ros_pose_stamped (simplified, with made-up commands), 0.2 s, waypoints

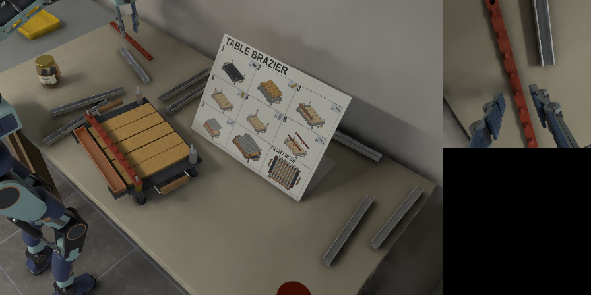R 694 140 59, 0 0 -100, -98 18 0, 44. Base. Camera -168 -1172 963, 51 47 -72, 68 -73 1
pose: {position: {x: 0.6943, y: 0.1404, z: 0.0592}, orientation: {x: 0.641, y: -0.767, z: 0.000, w: 0.002}}
gripper: {position: 0.0435}
base: {forward: 0.0000, left: 0.0000, turn_left: 0.000}

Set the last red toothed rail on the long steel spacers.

pose: {position: {x: 0.6952, y: 0.1442, z: 0.0441}, orientation: {x: 0.641, y: -0.767, z: 0.001, w: 0.002}}
base: {forward: 0.0000, left: -0.0002, turn_left: 0.000}
